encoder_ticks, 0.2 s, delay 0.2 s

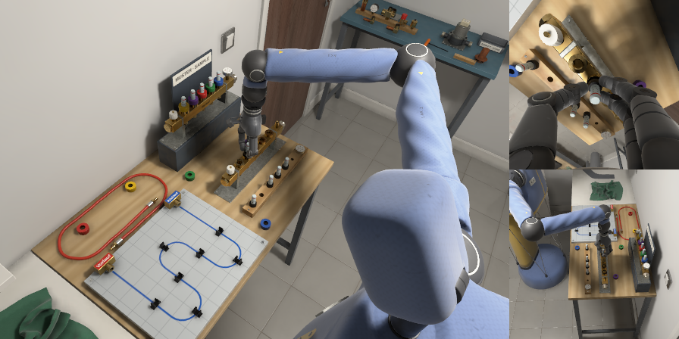R joints 105 53 -110 102 -81 7 166, 755 -393 135, 0 -1 -100, 89 -46 0, 16, tips 0 -21 176, 15 18 178, -15 17 179. Torso joints 736. Camera 85 302 1118, 45 -49 -75, -67 -74 9
3245,2646,792,3206,1131,2126,3932,16,0,-21,176,15,18,178,-15,17,179,736

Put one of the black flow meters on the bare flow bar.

3262,2643,765,3210,1147,2132,3588,24,0,-24,175,15,23,178,-15,22,178,735
